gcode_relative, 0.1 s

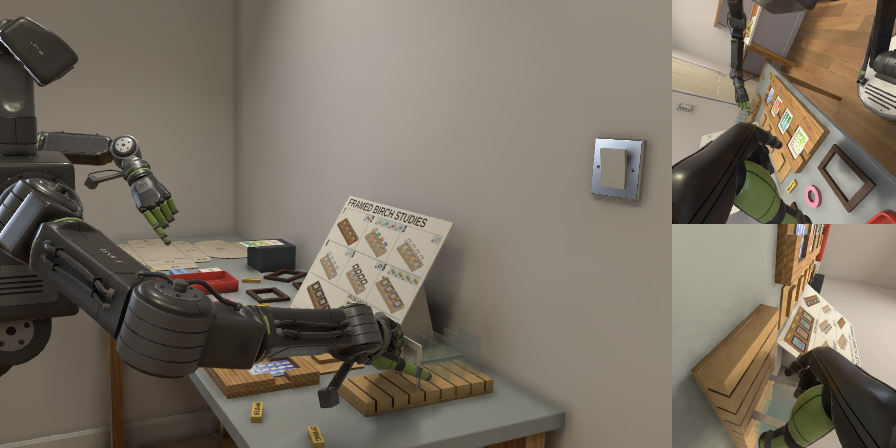R 590 -306 52, 87 3 -50, -4 100 0, 53, tips 15 0 125, 15 93 126, 6 44 74, -10 40 66, -22 39 59. L 318 333 172, 44 -2 -90, 8 100 1, 64, tips 15 7 124, 15 -100 125, 6 -44 75, -10 -40 66, -22 -39 59. Base. Camera 19 -1223 461, 42 89 -16, 91 -42 3

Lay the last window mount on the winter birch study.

T1 G91 G1 X0.0 Y0.0 Z0.0 A0.0 B0.0 C0.0 S39.3
T1 M100 (thumb) 0.0 5.2 0.0
T1 M100 (index) 0.0 -5.6 0.0
T2 G91 G1 X0.0 Y0.0 Z0.0 A0.0 B0.0 C0.0 S63.4
